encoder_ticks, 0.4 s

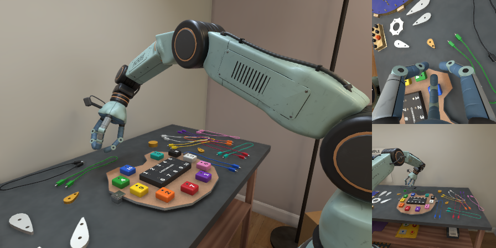R joints 12 50 52 36 83 32, 605 7 883, -8 58 -81, 57 -64 -52, 25, tips 0 -20 146, 18 10 147, -18 10 146. Torso joints 189. Base. Camera 32 391 1143, 53 -80 -27, -83 -56 3
2187,2619,2639,2456,2997,2408,25,0,-20,146,18,10,147,-18,10,146,189,0,0,2048

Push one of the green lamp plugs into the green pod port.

2174,2679,2577,2505,2979,2602,25,0,-20,146,18,11,147,-18,11,147,189,0,0,2048
